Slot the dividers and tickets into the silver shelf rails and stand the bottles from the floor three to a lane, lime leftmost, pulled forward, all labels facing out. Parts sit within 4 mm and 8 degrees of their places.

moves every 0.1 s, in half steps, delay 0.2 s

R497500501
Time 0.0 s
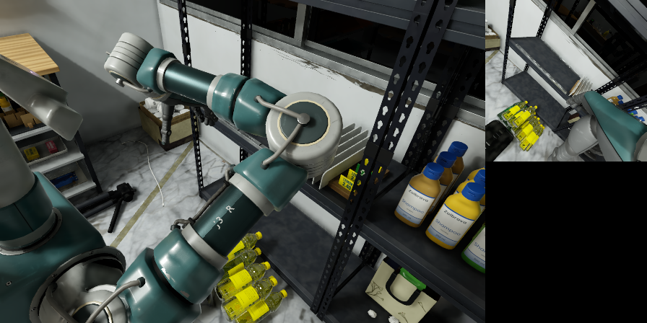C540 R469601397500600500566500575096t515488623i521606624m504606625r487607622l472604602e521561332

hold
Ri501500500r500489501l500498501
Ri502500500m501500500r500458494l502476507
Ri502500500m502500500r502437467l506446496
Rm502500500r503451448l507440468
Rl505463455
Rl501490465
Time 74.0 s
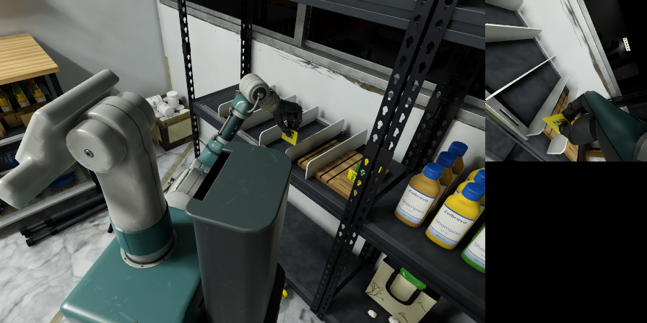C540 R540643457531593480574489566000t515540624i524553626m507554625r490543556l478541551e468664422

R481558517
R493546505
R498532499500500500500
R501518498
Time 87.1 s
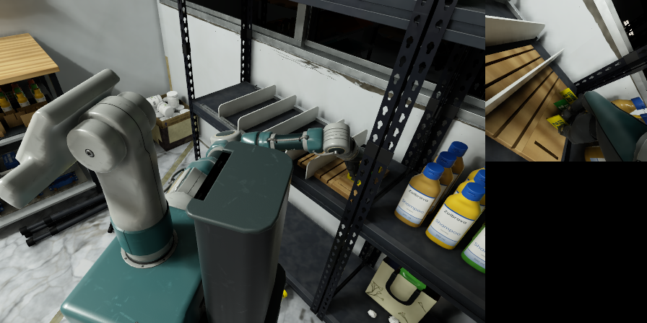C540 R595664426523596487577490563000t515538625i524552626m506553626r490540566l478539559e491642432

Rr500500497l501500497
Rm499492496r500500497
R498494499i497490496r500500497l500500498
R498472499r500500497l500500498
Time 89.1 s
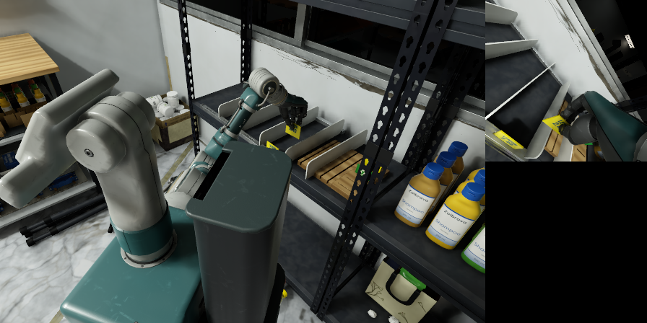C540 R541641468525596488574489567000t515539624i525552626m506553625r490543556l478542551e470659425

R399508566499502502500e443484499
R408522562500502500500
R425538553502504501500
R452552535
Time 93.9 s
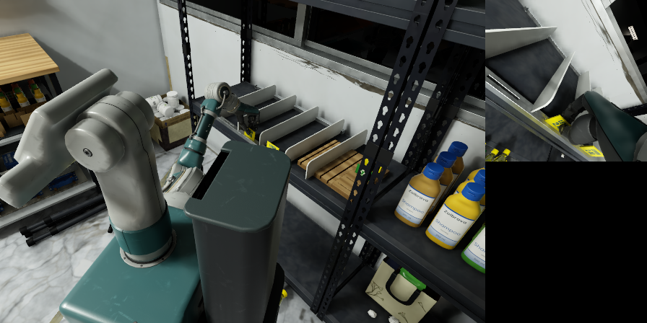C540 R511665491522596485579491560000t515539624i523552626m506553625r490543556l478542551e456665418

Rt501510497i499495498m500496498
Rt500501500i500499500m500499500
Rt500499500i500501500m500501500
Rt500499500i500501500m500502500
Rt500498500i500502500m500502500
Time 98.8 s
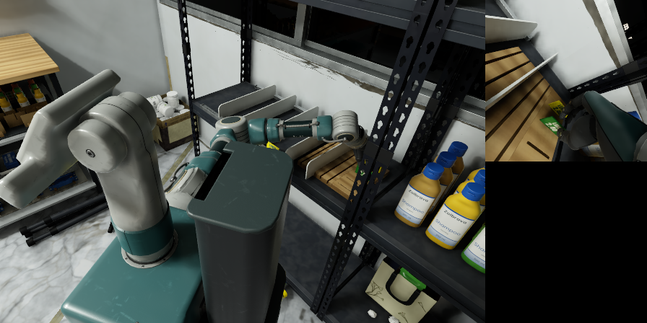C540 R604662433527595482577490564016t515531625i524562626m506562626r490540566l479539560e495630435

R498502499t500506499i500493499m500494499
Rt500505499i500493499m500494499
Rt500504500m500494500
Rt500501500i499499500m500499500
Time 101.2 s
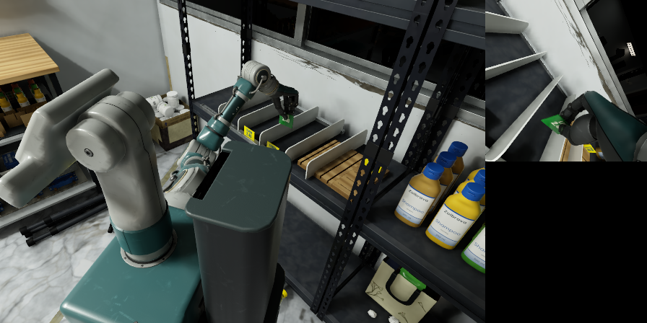C540 R541642484529594484570490570000t515539624i524552626m507553625r490542556l478542551e467651429

R402494565
R402496565
R401500563
R400502560
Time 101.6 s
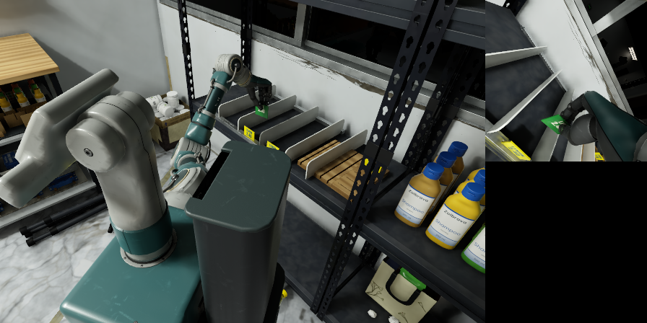C540 R517641501530594485569490572000t515539624i524552626m507553625r490542556l478542551e460647430

R404512553502504501500
R414528540502512501500
R432544525502514501500
R456554511501510503500
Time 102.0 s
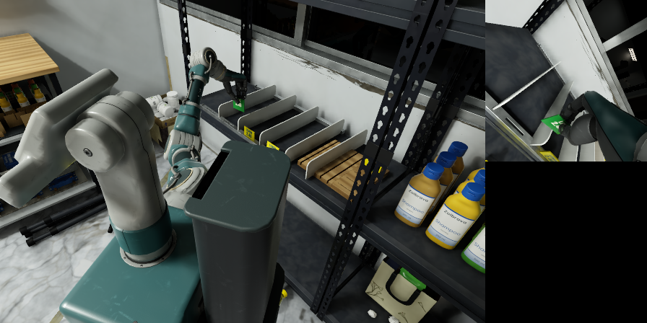C540 R496645513529594483572490569000t515539624i524552626m507553625r490542556l478542551e455640431

R477554503501506503500
R492542498
R499524497
R502512497
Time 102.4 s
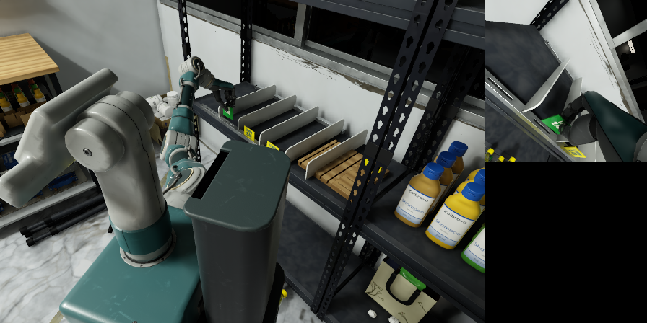C540 R490655516528594482576490565000t515539624i524552626m507553625r490542556l478542551e454641430

hold
R499500497
hold
hold
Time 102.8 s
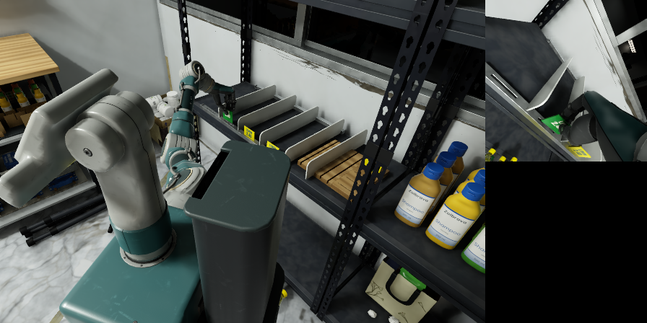C540 R490658516527595482576490565000t515539624i524552626m507553625r490542556l478542551e454643429

hold
R502498497503502502500
R505500496505502503500
R507500495507504504500
R509502496510504506500
R509502496512504507500
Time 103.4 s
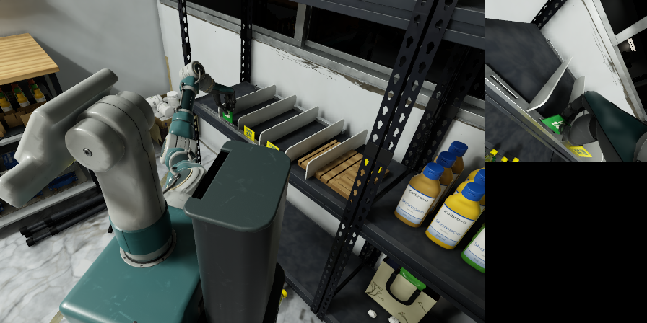C540 R490658515526595484576490564000t515539624i524552626m507553625r490542556l478542551e454644429

R507502495510504506500
R506500497509504505500
R504500498507504504500
hold
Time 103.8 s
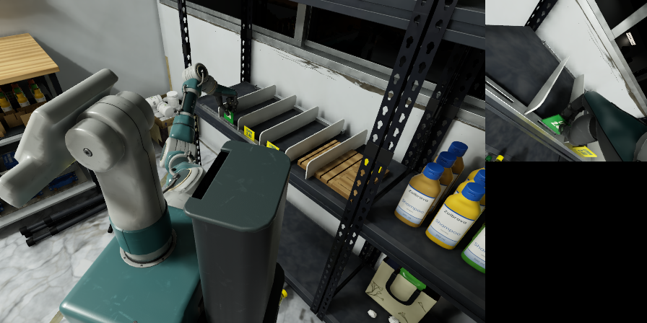C540 R491659515522597491579488561000t515539624i524552626m507553625r490542556l478542551e453647428

hold
hold
R502498497
R502502497502500501500
R500504496
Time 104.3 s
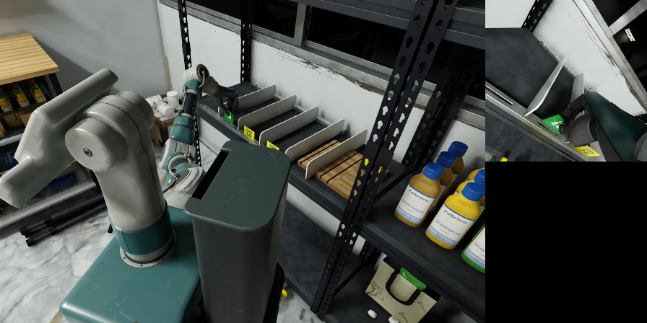C540 R491659515520598493580488559000t515539624i524552626m507553625r490542556l478542551e453648427

R499506497
R501504498
R503504499
hold
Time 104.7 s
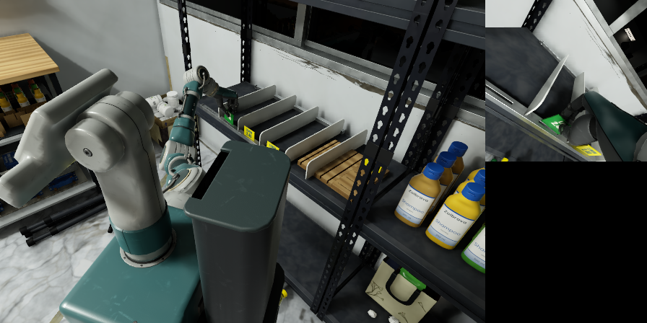C540 R491660515519598494580488559000t515539624i524552626m507553625r490542556l478542551e453649427

R499502497
R499502495
R503502495
R505504496498500499500
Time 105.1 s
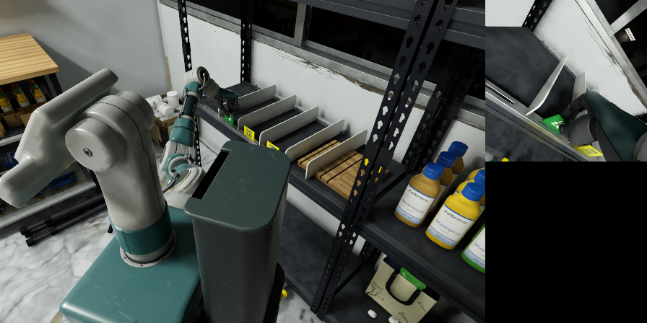C540 R491661515519598494580488559000t515539624i524552626m507553625r490542556l478542551e453649426

R501506498497500498500
R497508501494500494500
R497508501492500493500
R499510502492500493500
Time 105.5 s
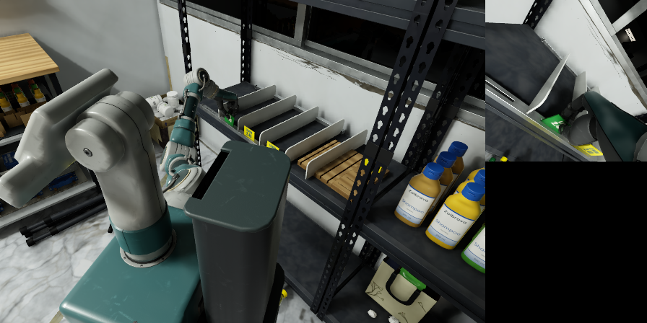C540 R491663515522597491580488559000t515539624i524552626m507553625r490542556l478542551e453649427

R498510503492500493500
R496508502494500494500
R498502499497500498500
R499502497
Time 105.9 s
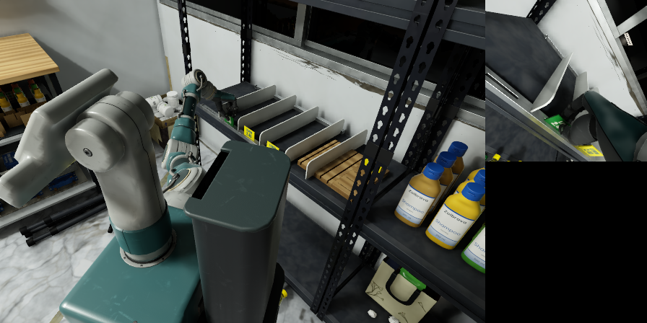C540 R491665516526595486579487560000t515539624i524552626m507553625r490542556l478542551e455647428

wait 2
Rt502510497i498495498m499496498r500501500
Rt500502499i500499499m500499499r500501500
Rt500499500i500501500m500501500r500499500
Rt500499500i500501500m500501500r500499500
Rt500498500i500502500m500502500
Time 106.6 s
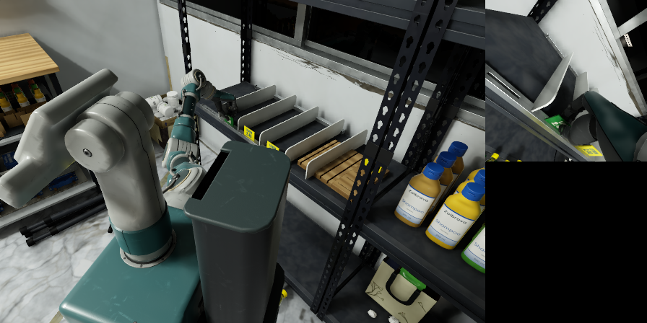C540 R491665516526595485579488560000t515538624i524552625m507554625r490543556l478542551e455647428

Rt500498500i500503500m500503500
Rt500493500i500509500m500507500r500499502l500499501
Rt500495500r500499506l501498505
Ri500505500l500499504
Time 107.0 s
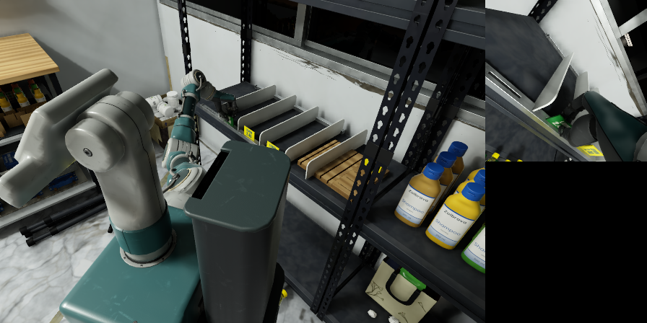C540 R491665516526595485579488560005t515536624i524555625m507557625r490542556l478542550e455647428

Rl500500504
R502498497503500502500r500500502l501499504
R503496495513498510500r500500502
R504494493523496520500r500500502l501499503
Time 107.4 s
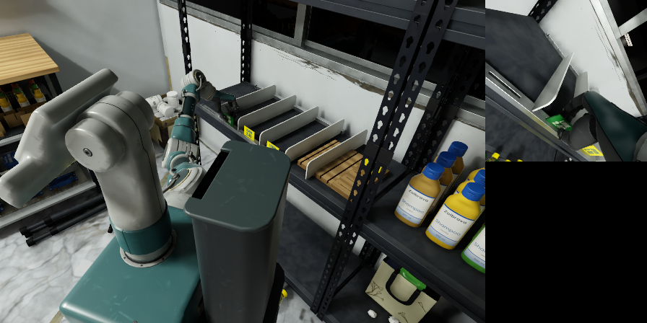C540 R491665516526595485579488560015t515532624i524562625m507562625r490541562l478541556e454648428

R505496491533494531500r500500502
R508498491536494533500r500500502
R508500491530494527500
R506502494520496517500t500503500i500496500m500497500
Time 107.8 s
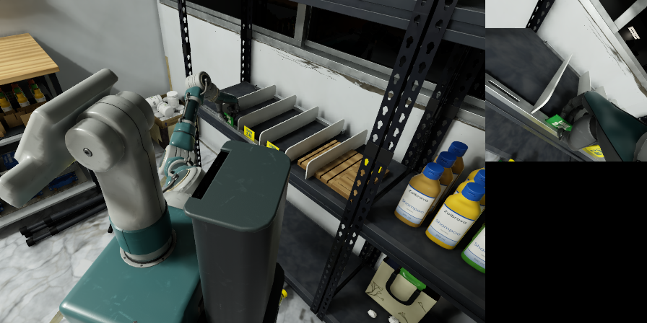C540 R491665516513599501579489560016t515531624i524562625m507562625r490541564l479539559e452653424

R504500498509500508500t500504500i500495500m500496500
Rt500504500i500494500m500495500
R501498498t500504500i500494500m500495500
Rt500504500i500494500m500495500
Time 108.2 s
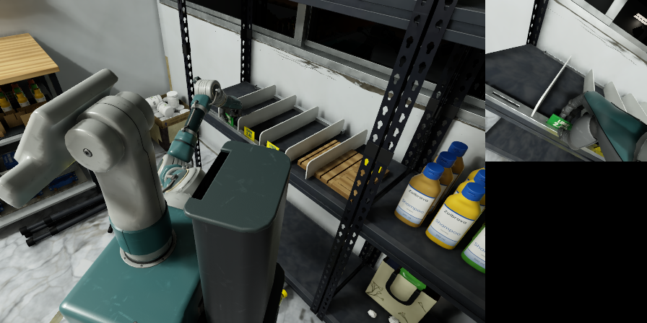C540 R491666516499598518579490561011t515534624i524559626m507560625r490541565l479539559e449658420

Rt500504500i499495499m500495500
Rt500504500m500495500
Rt501504499i499497499m499499499
Rt501511496i499494498m499497497r500500498l500500498
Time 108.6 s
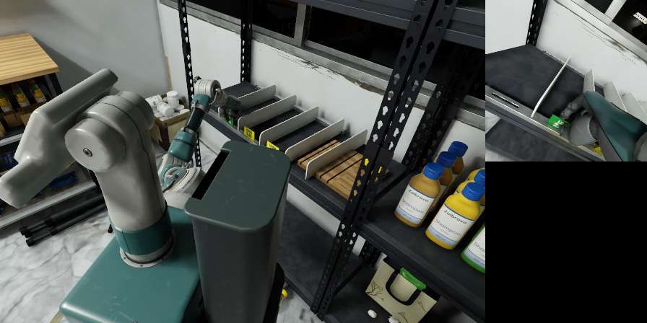C540 R491666516499598518579490560001t515537625i524552626m507553625r490541565l479539559e449658420

Rt502517493i498491497m499494496r500500497
Rl501500497
Rt502516494i497491497m500492497r500500497
R501490498r500500497l501500498
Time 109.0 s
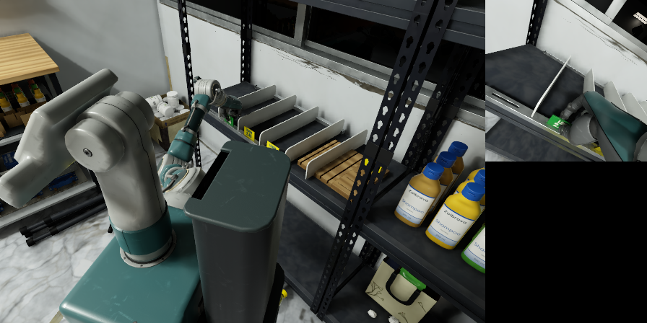C540 R491666516499598518579490560000t515539624i524552626m506553625r490541564l479539558e449658420

R501466498i497491496l500500498
R488446500502502501500r500500497l500500498
R450446510502514501500
R415458527500520500500r500501497l500501498
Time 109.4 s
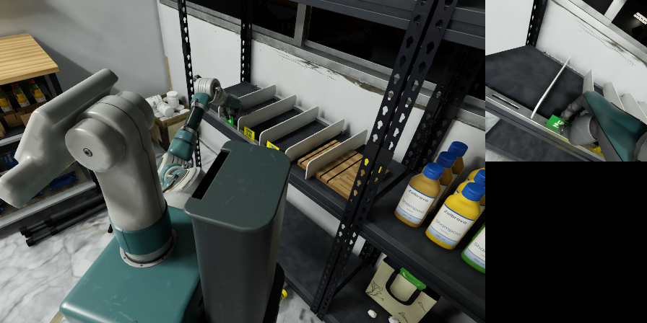C540 R491661516499598518579490560000t515539624i523551626m507552625r490540560l479539555e448654422

R410466554
R428468576500498500500
R458476580502490501500r499501499l500501499
R482490571502486501500
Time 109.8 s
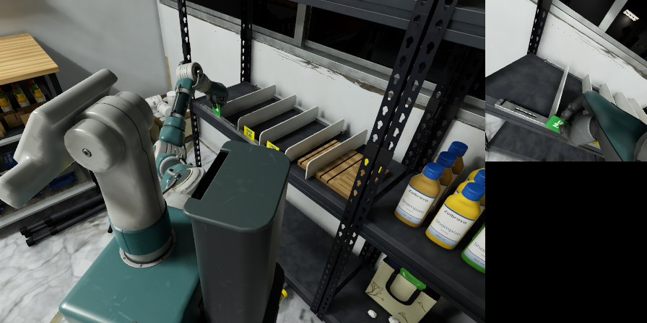C540 R476653523501598518585490552000t515539624i523551625m507552625r491541557l479540553e445645426

R495514553502488501500
R499532534501490503500r500501499l500501499
R500534516
R501526503
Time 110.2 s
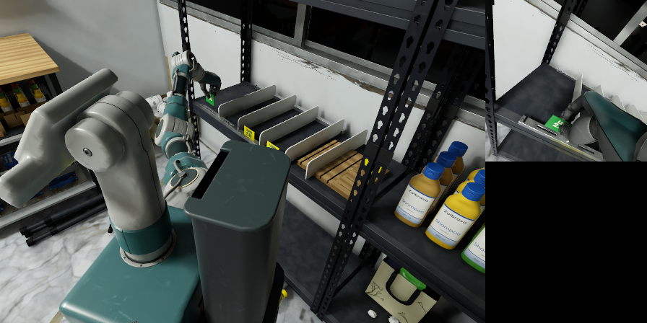C540 R471652538500598517580490558000t515539624i523551625m507552625r490542557l478541552e453629433

R499516497
R500506496
hold
Rt501516494i499492497m498493496
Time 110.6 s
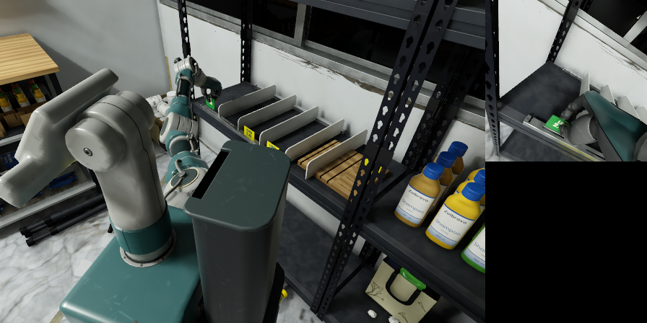C540 R471658541499598518579490561000t515539624i523551625m507552625r490543556l478542551e455629434

hold
hold
R502498497
hold
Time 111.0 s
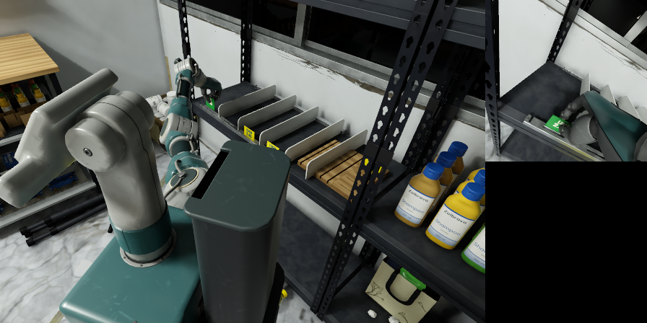C540 R471659541498598518579490561000t514539624i525551626m505552625r490543556l478542551e455629434

R503500495505502503500
R504506493513504510500
R505510491516504512500
R507510492511504509500
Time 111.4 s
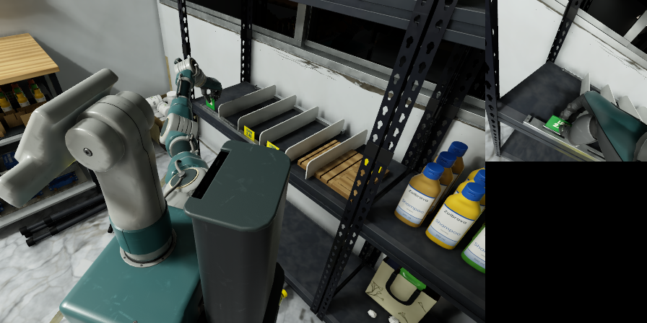C540 R471659541498598519579490560000t514539624i525551626m505552625r490543556l478542551e455630433

R504508493505502503500
R503504495
R504502498
R504502498
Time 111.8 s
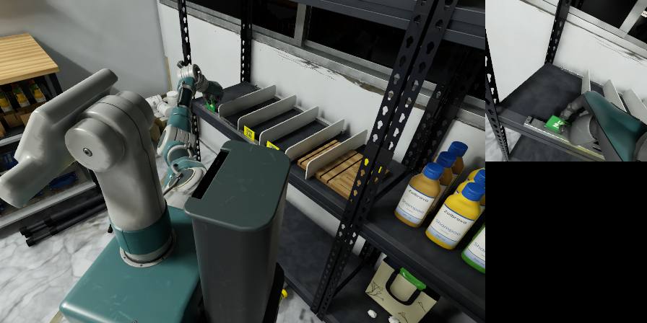C540 R471661540493596527581490557000t514539624i525551626m505552625r490543556l478542551e453639431

R499502495
R499502495
R503502495
R505504496498500499500
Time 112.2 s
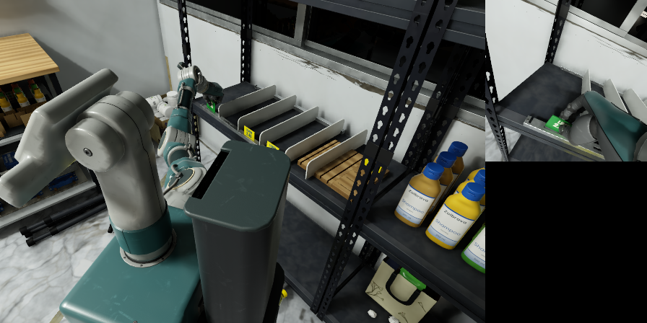C540 R471662540493596527581490557000t514539624i525551626m505552625r490543556l478542551e453639430

R501506498497500498500
R497506501494500494500
R497506501492500493500
R497508501492500493500
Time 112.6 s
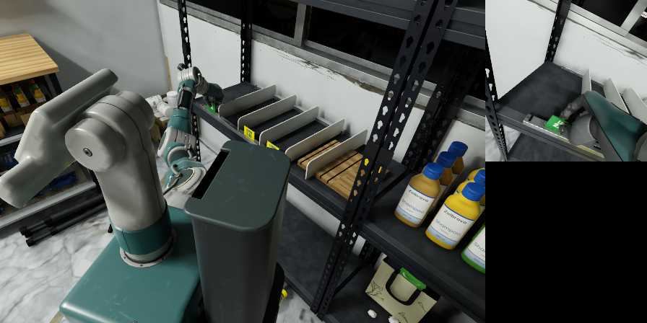C540 R472663540494596526581490557000t514539624i525551626m505552625r490543556l478542551e453639431

R497508501492500493500
R498506499496500495500
hold
R502500497498500499500
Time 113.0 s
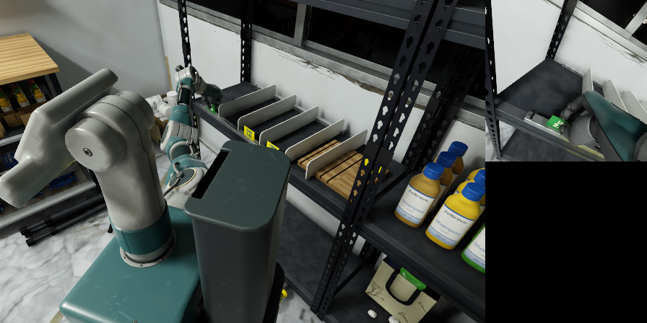C540 R471666541499598520581489558000t514539624i525551626m505552625r490543556l478542551e456634433

hold
hold
hold
Rt501509497i498495498m500496498
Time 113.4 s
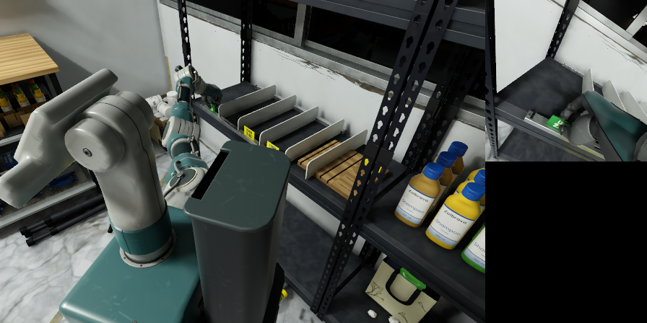C540 R471666541500598519581489558000t514539624i525551626m505552625r490543556l478542551e457632434

R500500496t500501500i500499500m500499500
Rt500499500i500501500m500501500
Rt500499500i500502500m500502500
Rt500498500i500502500m500502500
